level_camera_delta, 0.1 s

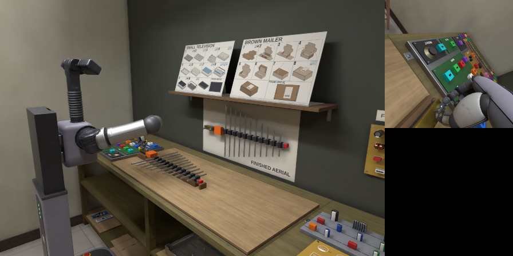R -317 488 1610, 1 100 -1, -71 1 70, 6, tips 12 26 104, 13 53 106, 6 36 62, -8 34 55. Base. Camera 572, 0 22 98, 100 0 0

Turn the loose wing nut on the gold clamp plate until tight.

R499499499501556500499t501500500i500499500m500500500r500500500 B500500500
